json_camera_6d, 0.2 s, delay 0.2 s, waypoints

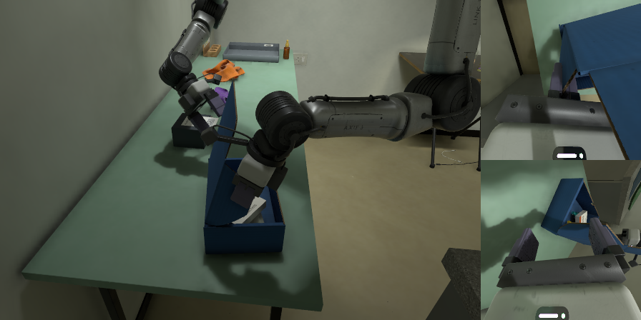R -81 -116 875, 59 81 5, 58 -38 -72, 88. L 5 70 581, -36 77 53, 33 -42 84, 2. Base. Camera 1355, 1 -83 -56
{"right": {"position": [-0.081, -0.116, 0.875], "rotation": [0.565, -0.455, 0.688, 0.578, -0.376, -0.724], "gripper": 0.088}, "left": {"position": [0.005, 0.070, 0.581], "rotation": [-0.871, -0.482, 0.100, 0.332, -0.425, 0.842], "gripper": 0.002}, "base": [0.000, 0.000, 0.000]}

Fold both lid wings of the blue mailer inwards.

{"right": {"position": [-0.047, -0.102, 0.873], "rotation": [0.565, -0.456, 0.688, 0.579, -0.375, -0.724], "gripper": 0.088}, "left": {"position": [0.008, 0.062, 0.596], "rotation": [-0.931, -0.324, -0.166, 0.035, -0.533, 0.845], "gripper": 0.000}, "base": [0.000, 0.000, 0.000]}
